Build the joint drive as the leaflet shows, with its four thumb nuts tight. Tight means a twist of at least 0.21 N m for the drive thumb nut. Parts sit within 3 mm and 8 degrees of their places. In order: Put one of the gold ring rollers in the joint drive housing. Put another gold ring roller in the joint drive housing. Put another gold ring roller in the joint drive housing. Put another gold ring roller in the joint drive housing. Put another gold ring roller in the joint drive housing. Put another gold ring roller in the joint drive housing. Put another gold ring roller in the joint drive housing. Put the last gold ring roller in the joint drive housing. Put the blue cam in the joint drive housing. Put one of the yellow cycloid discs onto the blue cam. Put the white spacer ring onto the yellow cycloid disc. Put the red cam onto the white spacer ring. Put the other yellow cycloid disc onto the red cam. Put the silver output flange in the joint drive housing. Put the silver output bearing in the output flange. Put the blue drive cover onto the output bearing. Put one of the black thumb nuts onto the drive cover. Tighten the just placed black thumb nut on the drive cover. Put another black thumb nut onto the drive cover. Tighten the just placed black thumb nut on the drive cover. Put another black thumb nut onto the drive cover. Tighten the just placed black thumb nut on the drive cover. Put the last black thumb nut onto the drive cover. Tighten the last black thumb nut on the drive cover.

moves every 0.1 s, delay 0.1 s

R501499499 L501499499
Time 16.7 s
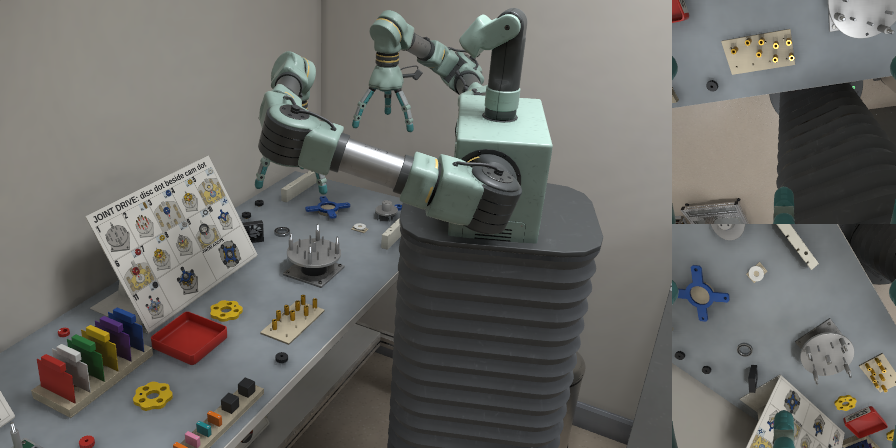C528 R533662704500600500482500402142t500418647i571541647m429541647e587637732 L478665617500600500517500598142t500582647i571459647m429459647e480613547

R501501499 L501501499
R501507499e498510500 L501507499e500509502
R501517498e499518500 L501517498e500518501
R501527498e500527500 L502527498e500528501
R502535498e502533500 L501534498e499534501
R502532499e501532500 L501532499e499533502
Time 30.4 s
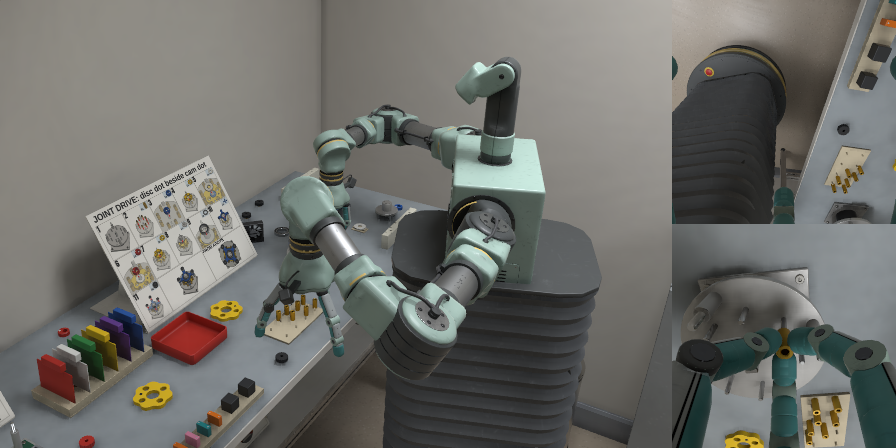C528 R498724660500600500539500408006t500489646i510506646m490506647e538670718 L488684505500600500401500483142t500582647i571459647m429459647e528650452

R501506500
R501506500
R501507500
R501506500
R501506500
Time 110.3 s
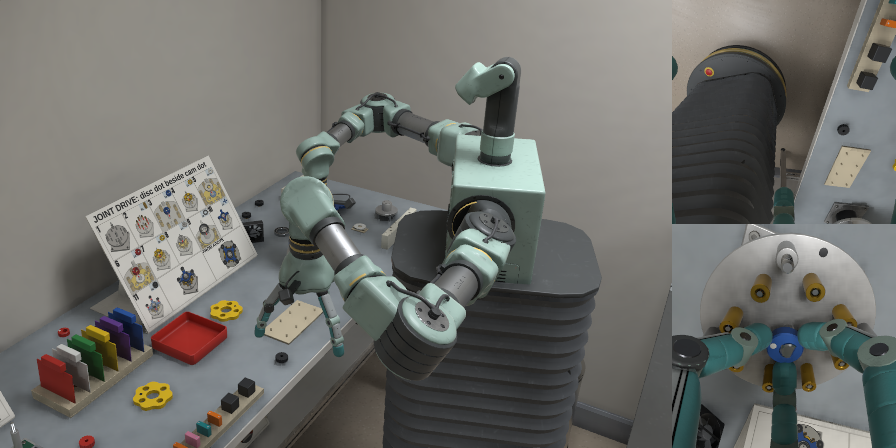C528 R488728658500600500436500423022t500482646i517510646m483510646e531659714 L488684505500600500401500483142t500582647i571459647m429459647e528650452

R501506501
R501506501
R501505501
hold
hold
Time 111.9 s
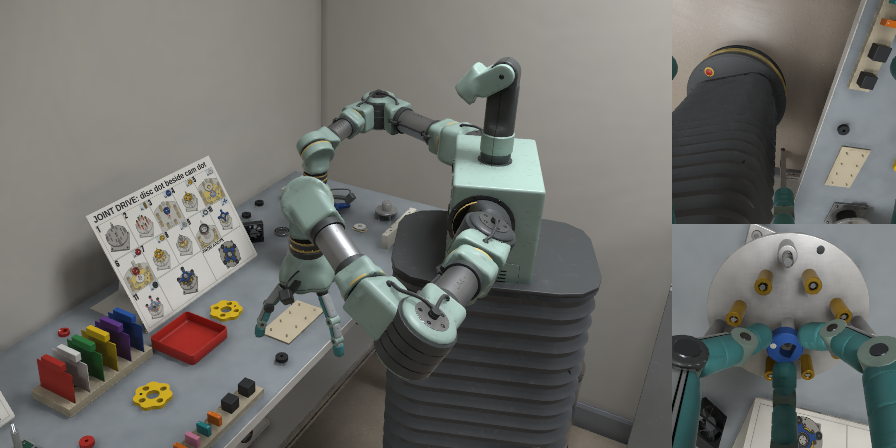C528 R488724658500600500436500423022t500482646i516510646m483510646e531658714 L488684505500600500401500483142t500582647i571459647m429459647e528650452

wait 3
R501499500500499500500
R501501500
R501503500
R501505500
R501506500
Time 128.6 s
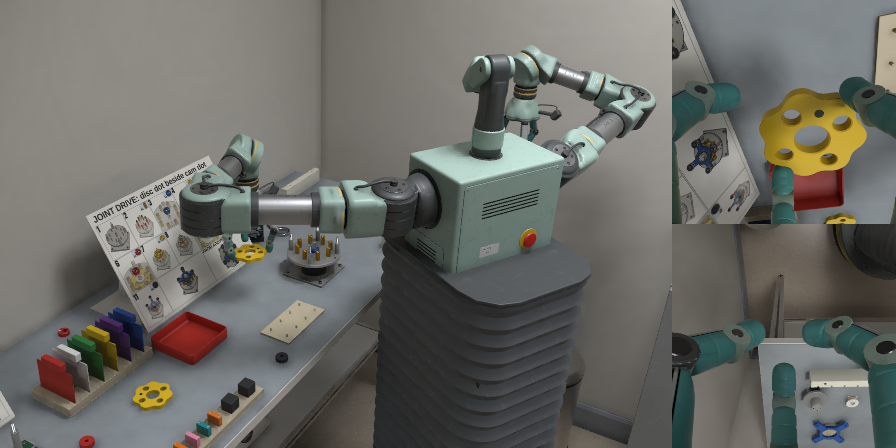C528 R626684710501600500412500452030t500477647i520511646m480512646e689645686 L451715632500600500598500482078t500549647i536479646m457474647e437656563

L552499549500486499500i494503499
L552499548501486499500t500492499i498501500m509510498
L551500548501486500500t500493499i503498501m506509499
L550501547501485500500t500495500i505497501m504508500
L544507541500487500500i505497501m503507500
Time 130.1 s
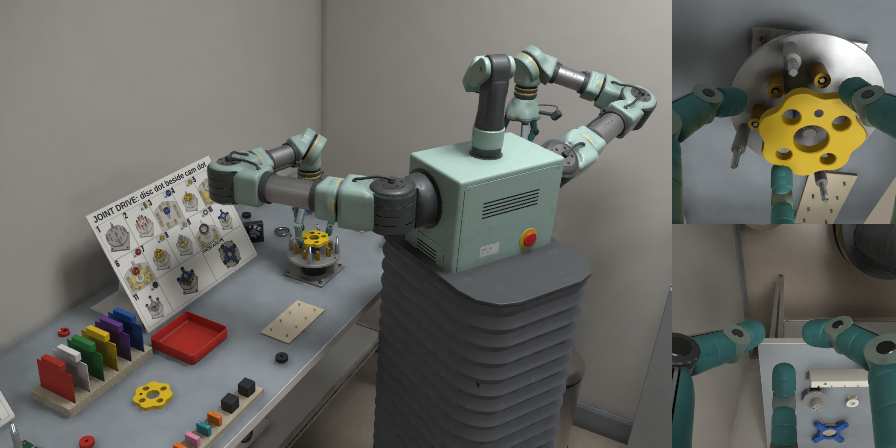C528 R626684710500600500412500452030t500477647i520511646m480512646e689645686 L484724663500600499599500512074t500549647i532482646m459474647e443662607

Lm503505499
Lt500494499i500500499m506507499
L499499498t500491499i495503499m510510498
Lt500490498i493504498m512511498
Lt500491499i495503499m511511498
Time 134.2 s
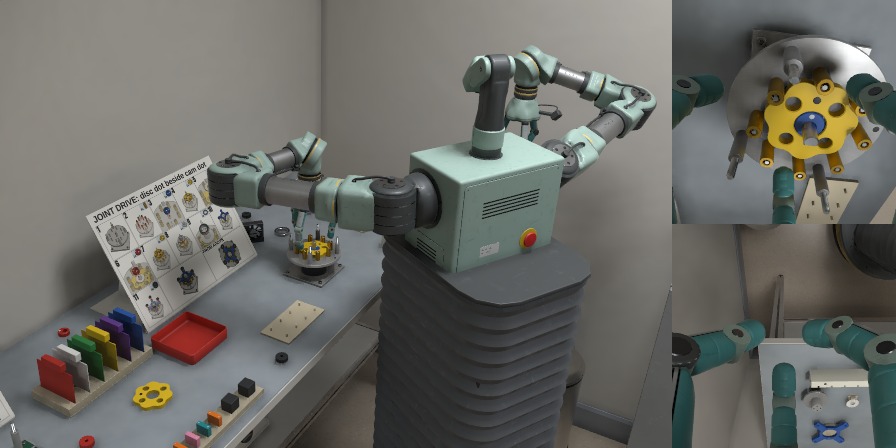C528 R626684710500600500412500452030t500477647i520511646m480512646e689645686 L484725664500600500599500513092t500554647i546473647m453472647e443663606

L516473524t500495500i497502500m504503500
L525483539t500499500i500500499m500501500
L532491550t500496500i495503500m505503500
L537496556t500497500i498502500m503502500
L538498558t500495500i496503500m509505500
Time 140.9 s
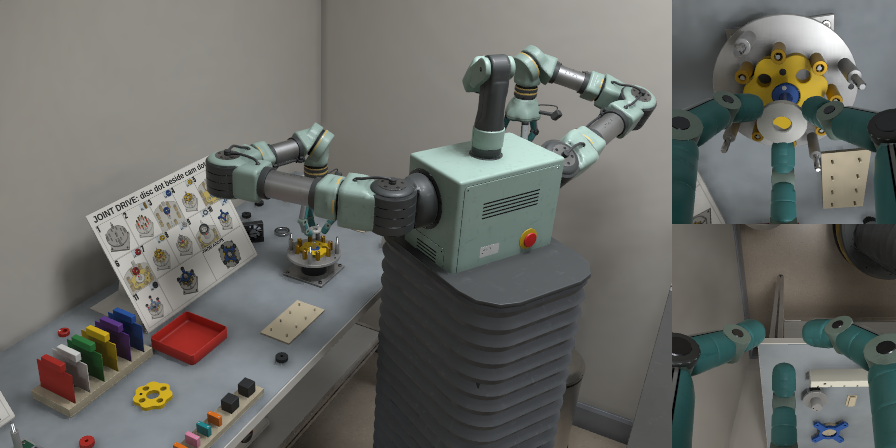C528 R626684709500600500412500452030t500477647i520511646m480512646e689645686 L488722658500600500599500486031t500523646i522488647m480488646e442660604

L500510498i495502498
hold
hold
hold
hold
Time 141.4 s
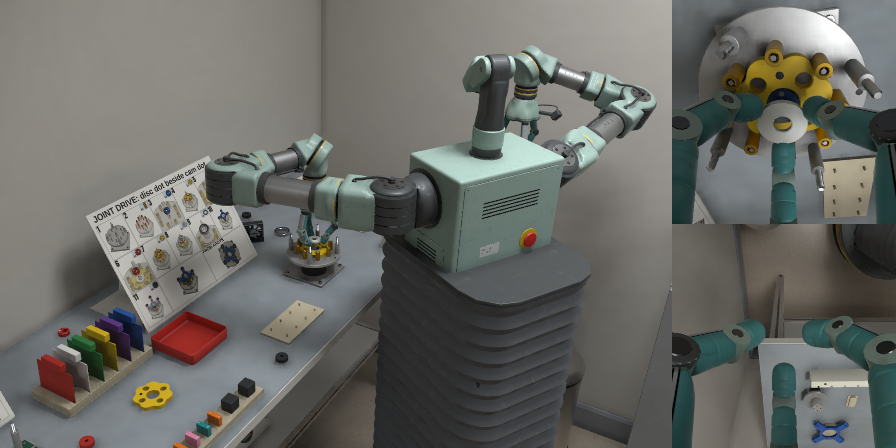C528 R626684710500600500412500452030t500477647i520511646m480512646e689645686 L488725657500600500599500486031t500523646i522488647m480488646e442662604

L500500499
L499501498
L500502498
L499504498
L500504498
L500505499
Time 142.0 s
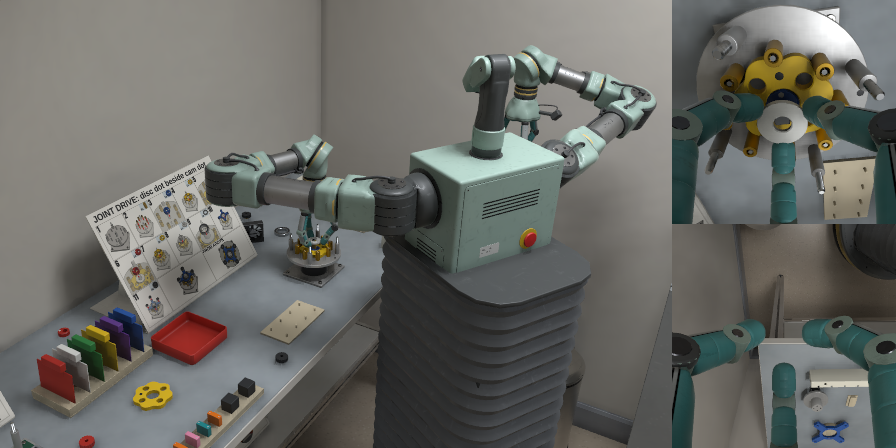C528 R626684710500600500412500452030t500477647i520511646m480512646e689645686 L488727657500600500599500486031t500523646i522488647m480488646e442662604

L500505499
L500505499
L500505499
L500504499
L500503499
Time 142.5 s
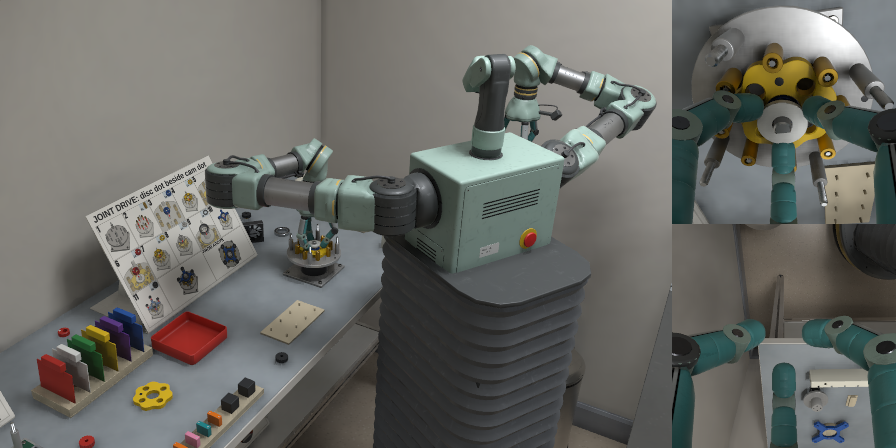C528 R626684710500600500412500452030t500477647i520511646m480512646e689645686 L488729657500600500599500486031t500523646i522488647m480488646e442664604

hold
hold
hold
L500500498t500499499i498501499m502501499
L500499498t500501500i501500500m500499500
Lt500502500i502499500m499499500
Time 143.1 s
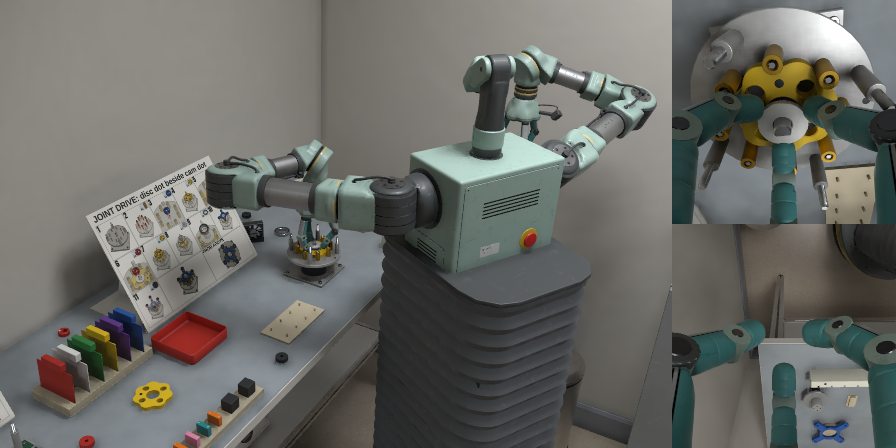C528 R626684710500600500412500452030t500477647i520511646m480512646e689645686 L488729657499600500599501486031t500523646i521488646m480488646e442664604

L500498499t500502500i502499500m497499500
L500495499t500502500i502499500
L500489499500500499500
L499478499i502499500m498499500
L499468498i501500500
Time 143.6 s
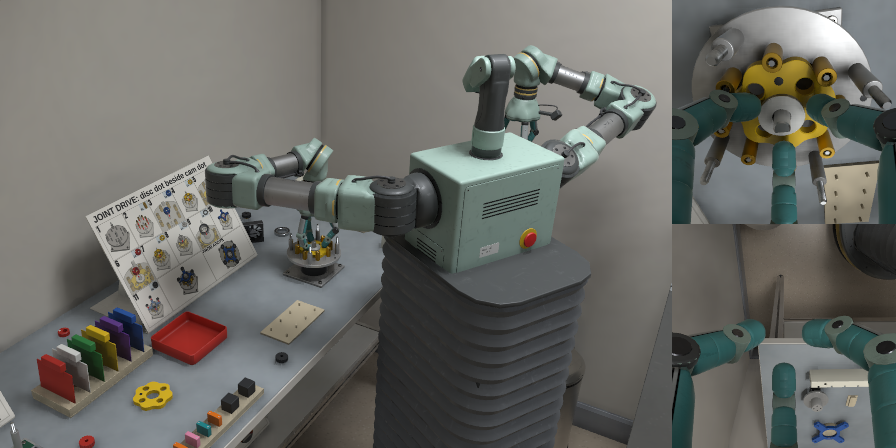C528 R626684710500600500412500452030t500477647i520511646m480512646e689645686 L488728657500600500599500486036t500526646i523487646m478487646e442663604

L499460498t500501500m499499500
L500459498
L500465499
L500475499m499500501
L500486499
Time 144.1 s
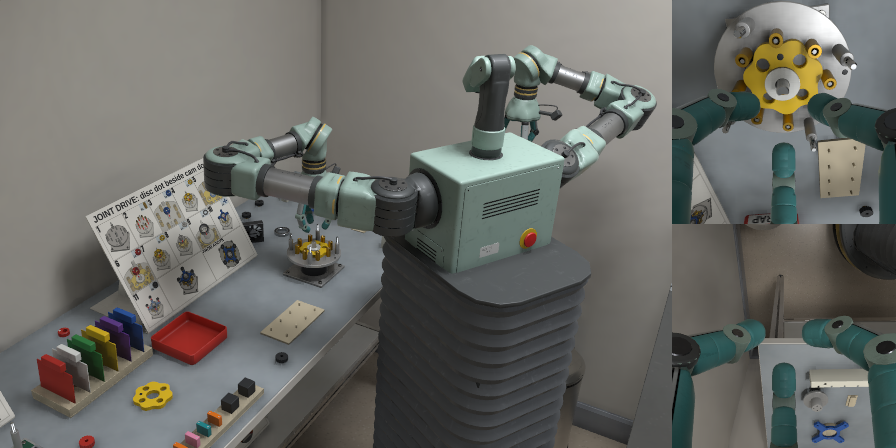C528 R626684710500600500412500452030t500477647i520511646m480512646e689645686 L488714657500600500599500486038t500527646i524487646m477486646e442655603

hold
hold
hold
B500500499
B496504495
B490510488
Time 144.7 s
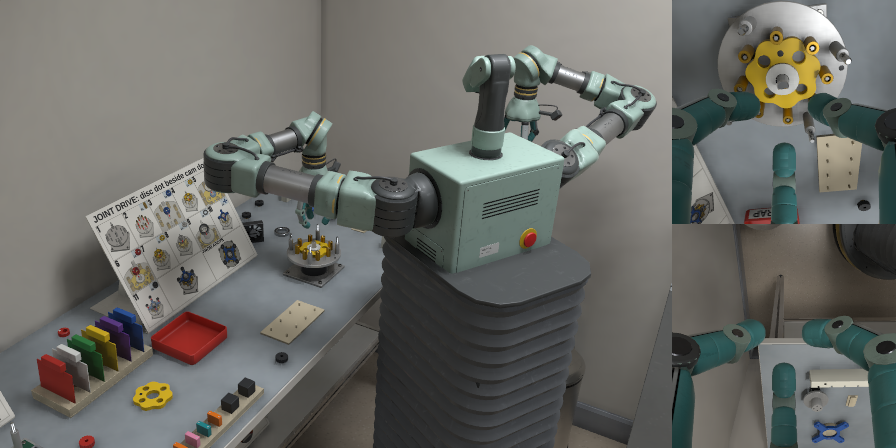C528 R626684710500600500412500452030t500477647i520511646m480512646e689645686 L488711657500600500599500486039t500527646i524487646m476486647e442653603

B481519479
B474527470
B467535462
L499498496 B462541455
B457546450
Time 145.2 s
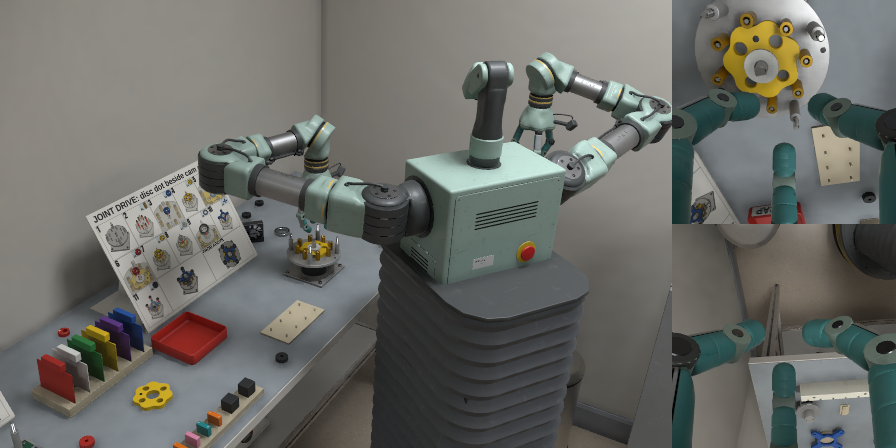C528 R632684689500600500408500460030t500477647i520511646m480512646e692645664 L489711649500600500597500477039t500527646i524487646m476486647e439653600

B454550445
B452553442
B451555440
B450554441
B452553442
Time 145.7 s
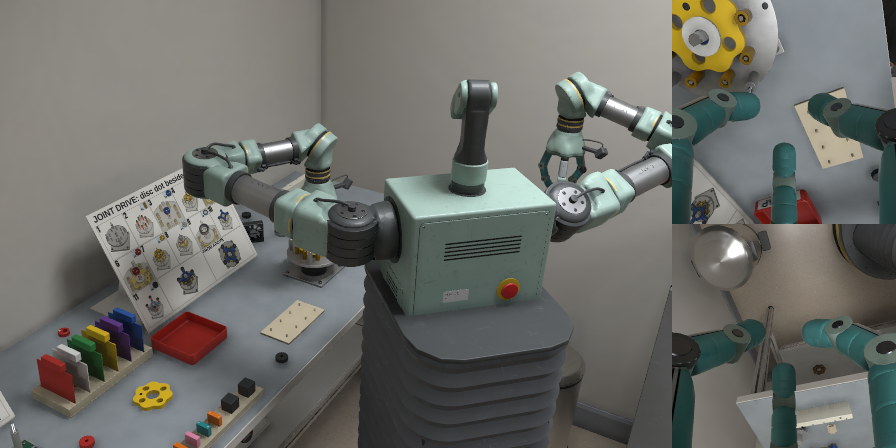C528 R638684645500600500402500479030t500477647i520511646m480512646e692645610 L490711634500600500591500458039t500527646i524487646m476486647e432653596

B454550446
B458546450
B463539456
B469533463
B476526471
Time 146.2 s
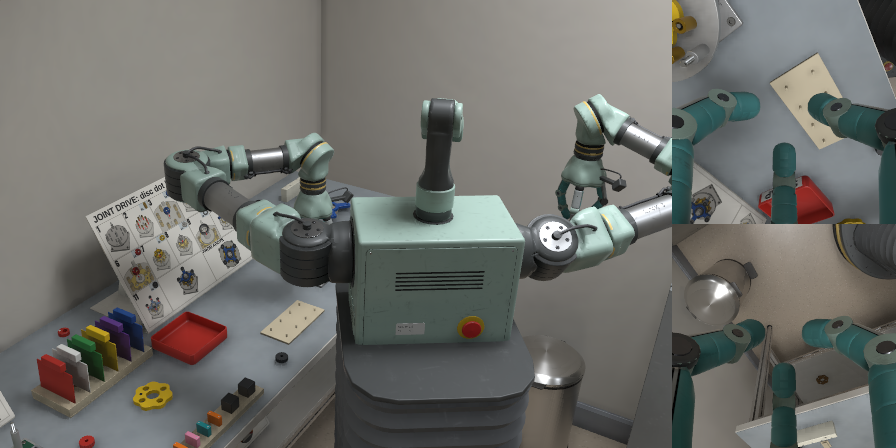C528 R635683604501600500400501496030t500477647i520511646m480512646e682645559 L487711620500600500582500443039t500527646i524487646m476486647e424653593

B483518480
B491509489
hold
hold
hold
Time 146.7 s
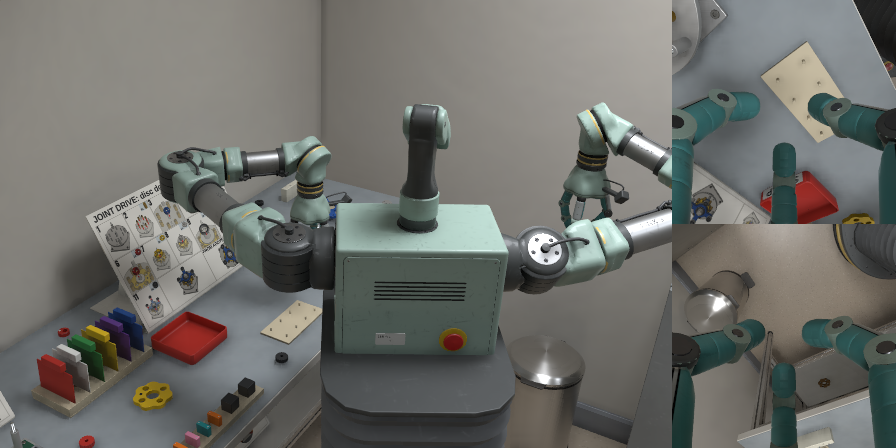C528 R633684594501600500400501501030t500477647i520511646m480512646e676645543 L487711616500600500579500439039t500527646i524487646m476486647e421653592

hold
hold
hold
hold
hold
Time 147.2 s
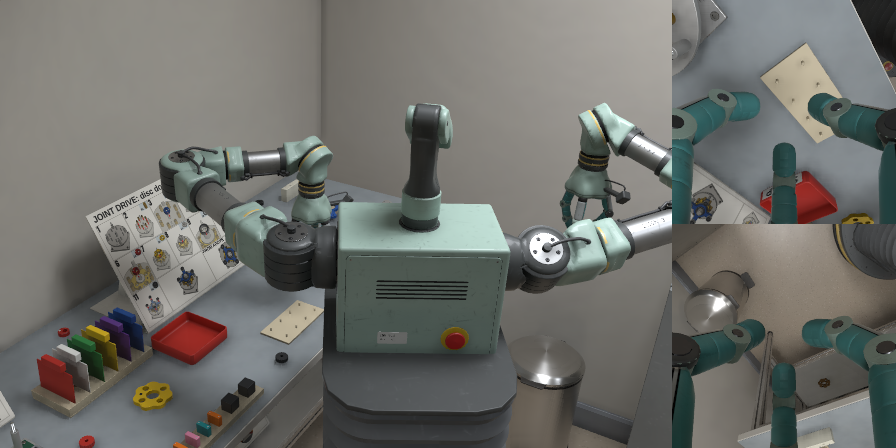C528 R633684594500600500400500501030t500477647i520511646m480512646e677645542 L487711616500600500579500439039t500527646i524487646m476486647e421653592

hold
hold
hold
L499498499
L499492499
L499484499
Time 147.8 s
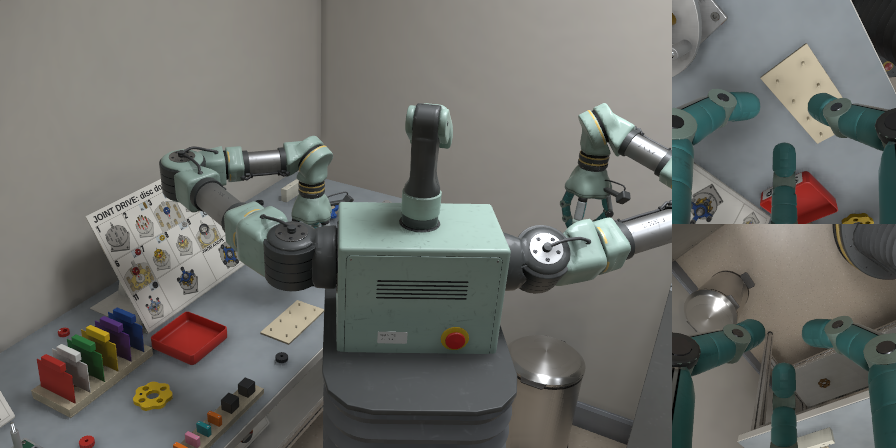C528 R633684594500600500400500501030t500477647i520511646m480512646e677645543 L487711616500600500579500439039t500527646i524487646m476486647e421653592

L499468499
L499453499
L499439498
L497432498
L490434496500498500500
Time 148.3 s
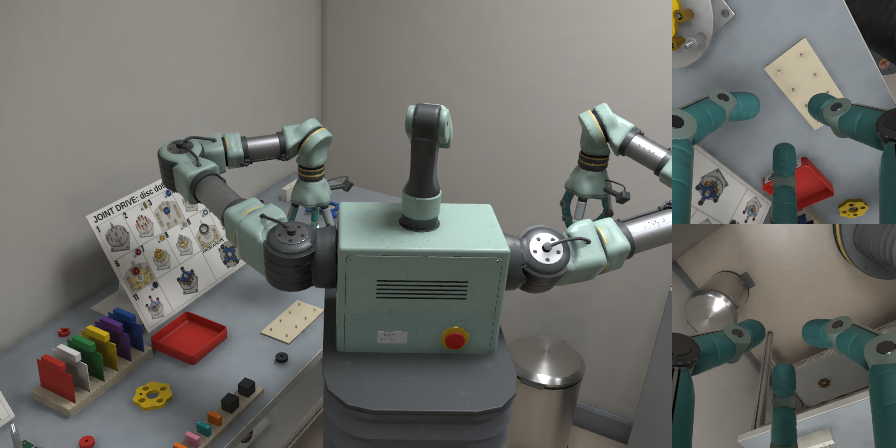C528 R633684594500600500400500501030t500477647i520511646m480512646e677645543 L487696616500600500579500439039t500527646i524487646m476486647e422642590

L482443495500493500500
L470460492500480500500
L460477490500465500500
L447490486500453500500
L438497484500446500500t500501500m501501499
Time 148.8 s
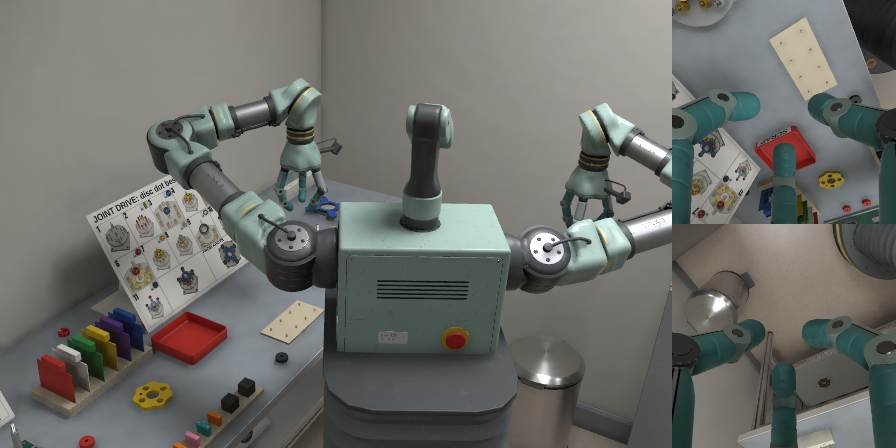C528 R634684594500600500400500501030t500477647i520511646m480512646e677645543 L479678615500600500588500453039t500527646i524487646m476486647e417634584

L431499482500444500500t500500501m501500500
L429499482500443500500
L428499482500443500500
L428499482500443501500
L428499482500443501500
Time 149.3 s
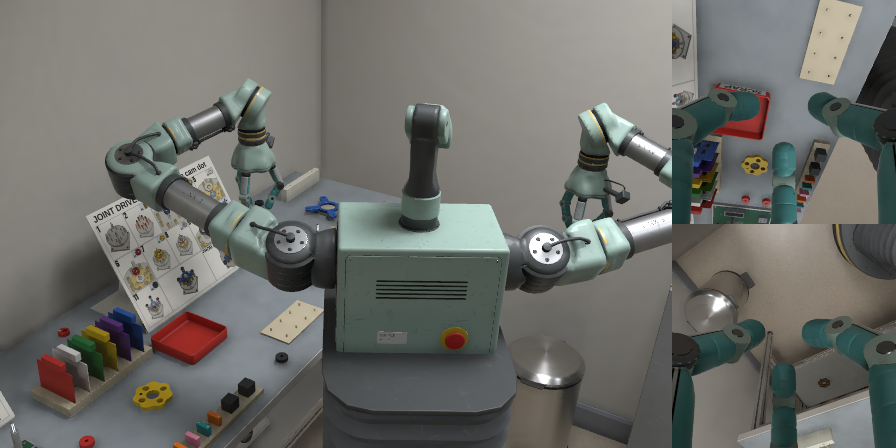C528 R633684594500600500400500501030t500477647i520511646m480512646e677645543 L453678609501600500596499527038t500527647i524487646m477486647e402640565

L429499482499443501500i499500501
L429499482499443500500
L429499482500443500500
L428499482500443501500
L428500481500443501500
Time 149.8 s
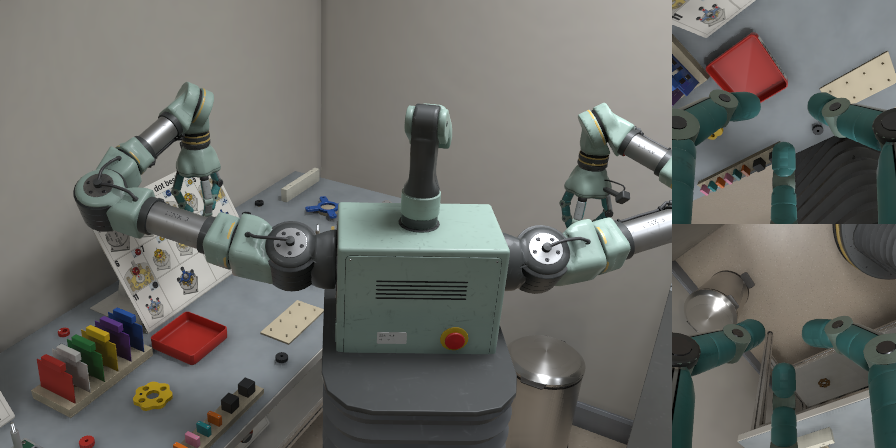C528 R633684594500600500400500501030t500477647i520511646m480512646e677645543 L425678603501600500548499588038t500527647i523487647m477486647e393647546

L429499482499443501500e495510472
L430499482499445501500t500499500e496508477
L437499484499450501500e498505483
L444499486500456501500e499503488
L450499487500460501500e500500491
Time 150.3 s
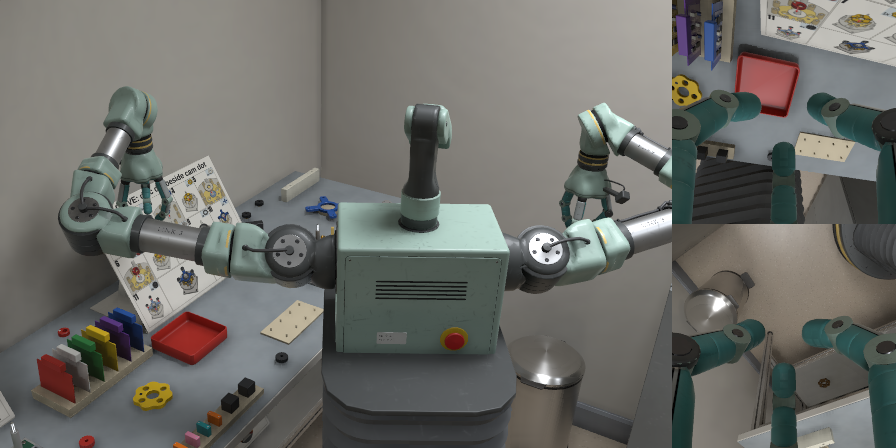C528 R633684594500600500400500501030t500477647i520511646m480512646e677645543 L396678596501600500473500596037t500526647i523487647m477486647e390652534

L446497487500457501500e500497493
L439498485499451501500e500494497
L433498483499446501500
L430498480499444501500
L432498480500445502500
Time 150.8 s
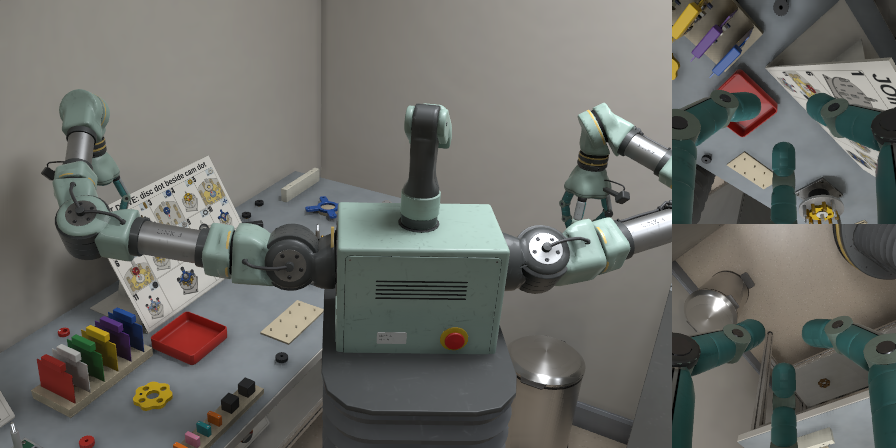C528 R633684594500600500400500501030t500477647i520511646m480512646e677645543 L373678592501600500421501562037t500526647i523487647m477486647e390651531

L437500481500448502500
L448509485500456502500
L460521489500465501500
L474539493500478501500
L484554496
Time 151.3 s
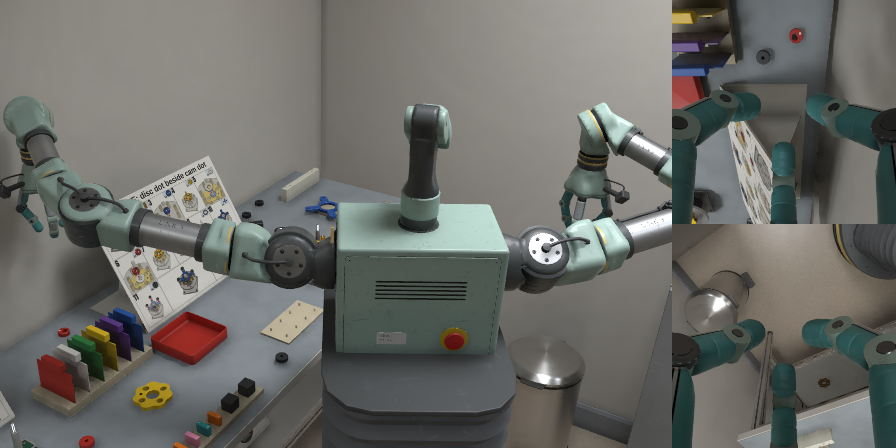C528 R633684594500600500400500501030t500477647i520511646m480512646e677645543 L349681586501600500400501499037t500526647i523487647m477486647e391647535

L492565497500496501500
L497570498
L500571498
L502571498
L502568499
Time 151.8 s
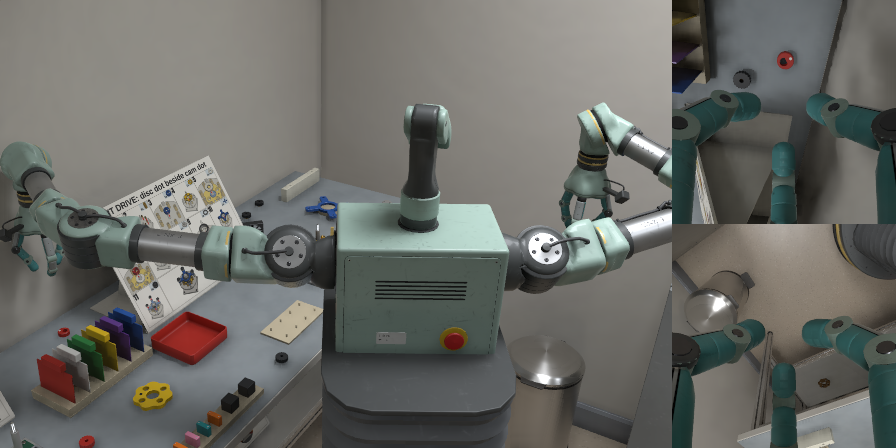C528 R633684594501600500400501501030t500477647i520511646m480512646e677645543 L345706585500600499401500488037t500526647i523487647m477486647e389658532

L502563499
L501550499
L501535499
L501519499
hold
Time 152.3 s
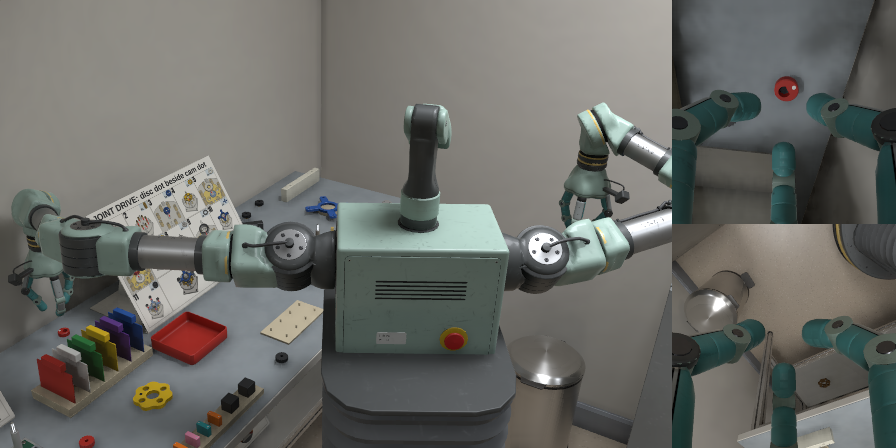C528 R633684594501600500400501501030t500477647i520511646m480512646e677645543 L345730585500600499401500488037t500526647i523487647m477486647e389662531

hold
hold
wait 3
L502498499
hold
L502497499
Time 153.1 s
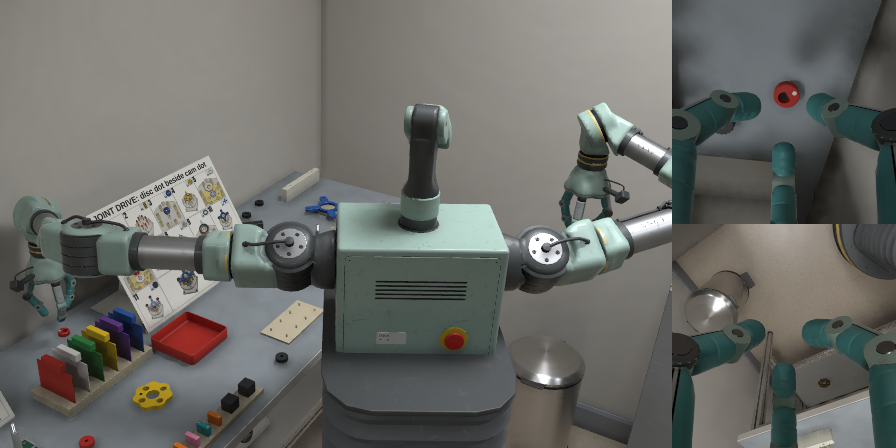C528 R633684594501600500400501501030t500477647i520511646m480512646e677645543 L345732585500600500401500488037t500526647i523487647m477486647e389662531

hold
hold
hold
L501502500500503500500
L501507501500507500500
L502516504500515500500
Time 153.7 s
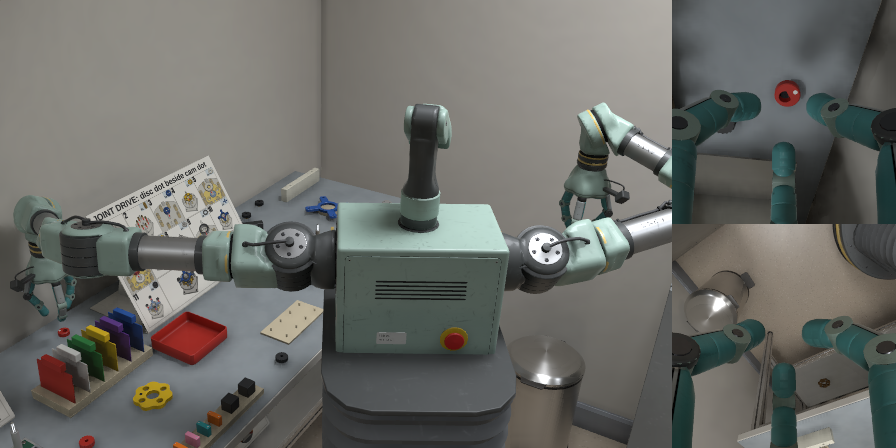C528 R633684594501600500400501501030t500477647i520511646m480512646e677645543 L345733585500600500401500490037t500526647i523487647m477486647e389662531

L502524506500521500500
Re501500501 L502532506500520500500e502502519
L501534504500515501500
L501530501
L501523500
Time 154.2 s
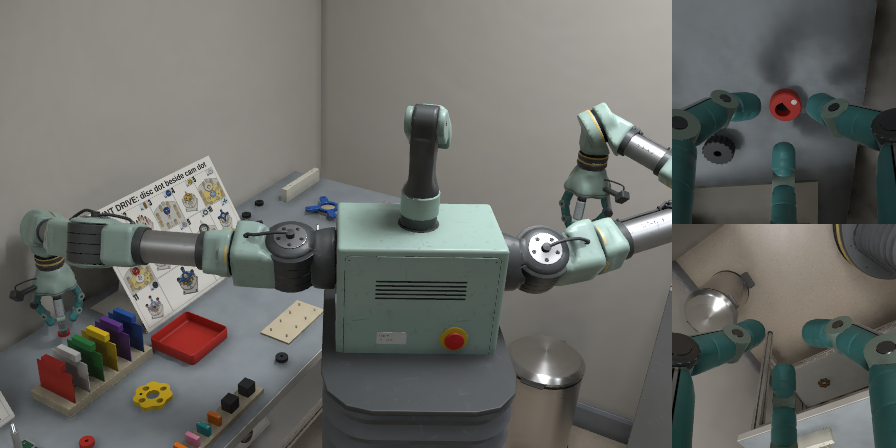C528 R633684594500600500400500501030t500477647i520511646m480512646e677645543 L346743587500600499401500512037t500526647i523487647m477486647e390662537

L501512499501501500500
hold
hold
L500502499
Li500499500
Lt500500499
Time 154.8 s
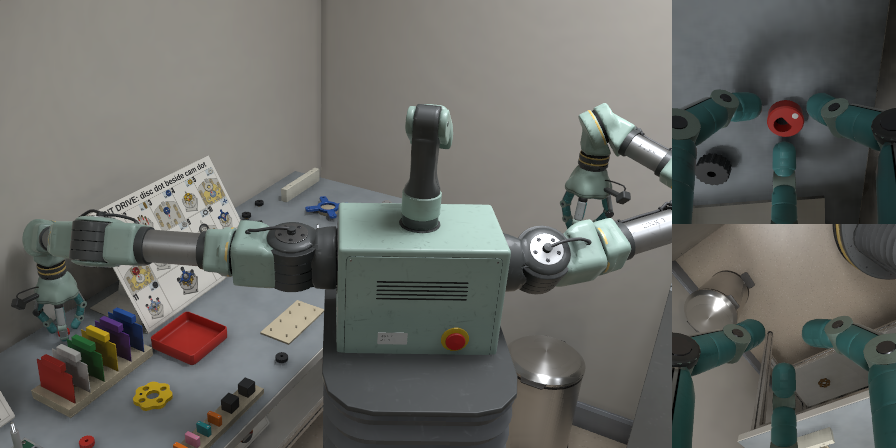C528 R633684594500600500400500501030t500477647i520511646m480512646e677645543 L346747587500600500401500514037t500526647i523487647m477487647e390663539

Lt500494500i495502500m504502500
Lt500495500i496502500
Li496502500m504502500
Lt500495500i496502500m504503500
Lt500495500i496502500m504503500
Lt500495500
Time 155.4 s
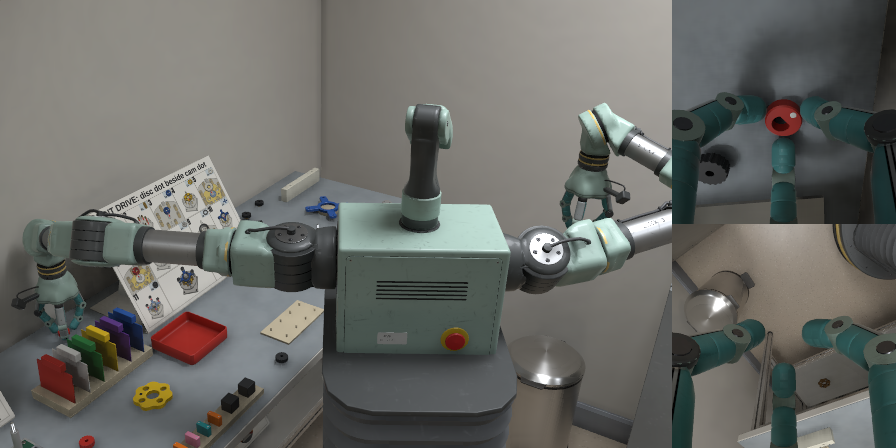C528 R633684594500600500400500501030t500477647i520511646m480512646e677645543 L346747588500600500401500514027t500521647i519489646m481489646e390663539

Lt500499500i499501500m504502500
Lt500497498i497502498m503502498
L501501498t500496497i494503497m505503497
L501496498t500495498
L500487498499500499500t500496499i495502498
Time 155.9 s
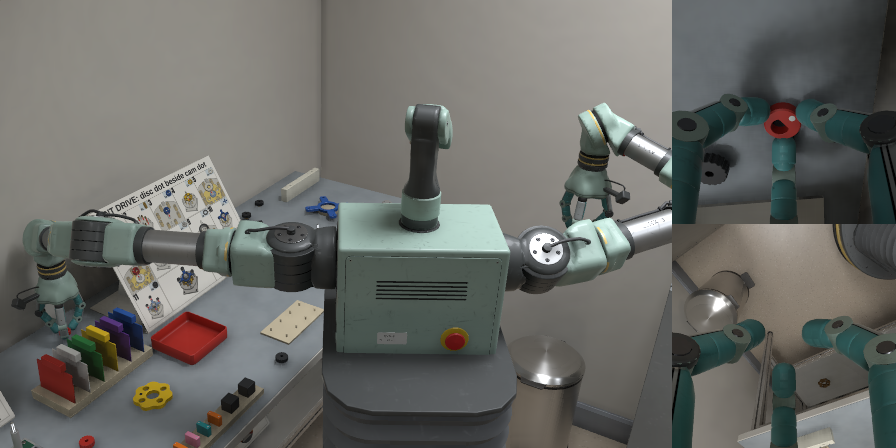C528 R633684594500600500400500501030t500477647i520511646m480512646e677645543 L346748588500600500401500514022t500518646i517490646m483490646e390663539

L500470498
L501453499
L501439499
L501431499
L501428499
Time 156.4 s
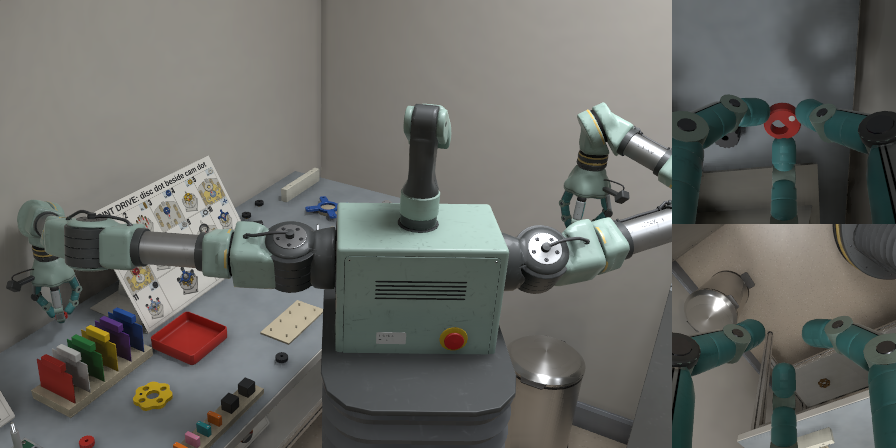C528 R633684594501600500400501501030t500477647i520511646m480512646e677645543 L346733588501600500401501515022t500518646i517490646m483490646e390661535

L501427499
L501426499
L502426500
L505426501
L509427504
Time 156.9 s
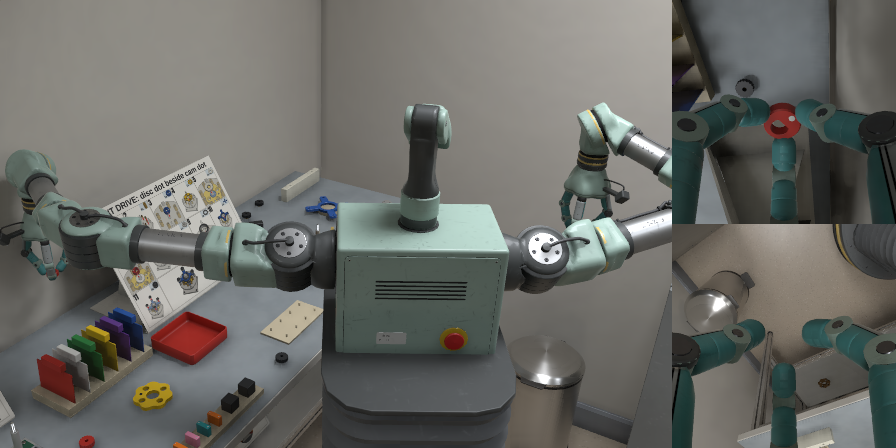C528 R633684594501600500400501501030t500477647i520511646m480512646e677645543 L345705588501600500401500514022t500518646i517490646m483490646e389658533

L517430508500499500500
L526435513500498500500e505471515
L539449519499493500500e505474508
L550465523499488500500e503481504
L558481527499486500500e502491503
